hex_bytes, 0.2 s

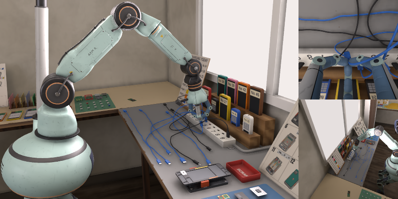R 218 452 1168, 19 98 5, 23 -10 97, 1, tips 0 -9 133, 6 6 134, -8 4 131. Base. Camera 515, -1 29 96, 100 4 0

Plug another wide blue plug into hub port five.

79684F75A894965808FFF80080E7F97E97F97F88157EE7FE800800800
